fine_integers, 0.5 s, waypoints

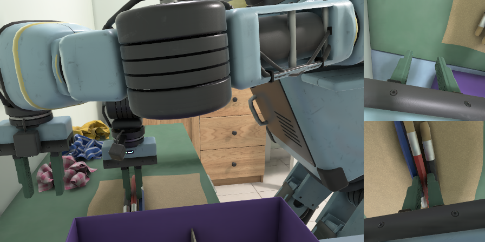R 418 82 808, 0 -1 -100, 100 3 0, 12. L 560 206 899, 0 0 -100, -100 -1 0, 40. Base. Camera 371 716 1153, -10 -95 -28, -99 11 -4
41821,8208,80849,21890,22482,-95,1203,56000,20618,89930,22281,-22140,61,4029,0,0,0

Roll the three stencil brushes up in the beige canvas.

41888,8079,81517,21883,22487,-87,2703,55647,20269,89523,22331,-22089,58,4029,-2,12,-1
